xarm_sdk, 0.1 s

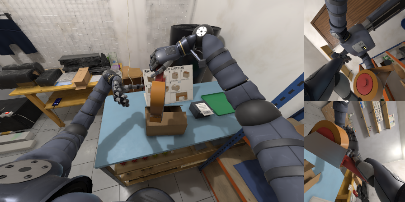R 570 139 1166, 27 45 -85, -61 77 21, 0, tips 65 96 79, 22 50 84, 5 46 77, -12 42 71, -29 46 69. L 420 176 1139, 4 -100 3, 98 3 -18, 96, tips 15 31 111, 21 -124 112, 4 -125 113, -13 -125 109, -29 -121 89. Base. Head 17 43. Camera 130 26 1397, 70 22 -68, 30 -96 0
right.set_servo_cartesian([570.2, 139.2, 1166.4, 166.2, 28.3, -148.4])
right.set_gripper_position(0)
right.move_thumb(65.5, 95.6, 78.8)
right.move_index(21.9, 49.8, 84.2)
right.move_middle(5.1, 45.5, 77.4)
right.move_ring(-11.5, 42.2, 71.2)
right.move_little(-29.1, 46.4, 68.8)
left.set_servo_cartesian([419.9, 176.3, 1138.5, -79.5, 79.7, -167.4])
left.set_gripper_position(850)
left.move_thumb(15.2, 30.7, 111.2)
left.move_index(21.4, -124.4, 112.0)
left.move_middle(4.2, -124.9, 113.2)
left.move_ring(-12.6, -125.3, 109.1)
left.move_little(-29.3, -120.6, 88.6)
base.move(0.0, 0.0, 0.0)
head.move(17.2, 42.9)

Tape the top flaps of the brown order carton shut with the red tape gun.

right.set_servo_cartesian([569.5, 138.1, 1167.6, 165.9, 27.5, -148.5])
right.move_thumb(64.4, 95.4, 79.3)
right.move_index(22.0, 49.2, 80.5)
right.move_middle(5.1, 45.7, 72.5)
right.move_ring(-11.5, 42.4, 67.2)
right.move_little(-29.1, 46.2, 67.5)
left.set_servo_cartesian([420.2, 178.3, 1138.9, -79.7, 79.6, -167.8])
left.move_thumb(14.6, 31.4, 111.5)
left.move_index(21.1, -124.4, 111.4)
left.move_middle(4.1, -124.9, 113.2)
left.move_ring(-12.5, -124.7, 109.8)
left.move_little(-29.4, -121.0, 88.0)
base.move(0.3, 0.0, 0.0)
head.move(17.1, 42.9)
